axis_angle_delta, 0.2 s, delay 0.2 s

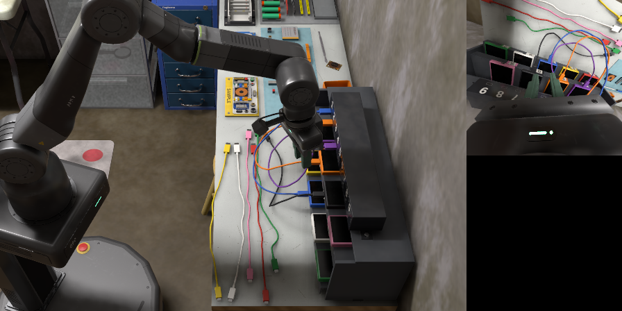R 652 192 220, 13 6 -99, -66 75 -4, 22. Camera 757 -610 1158, -21 62 -76, 95 32 0

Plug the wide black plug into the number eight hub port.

position: -4.6 4.9 2.0; rotation: -0.22 0.04 0.97 17.4
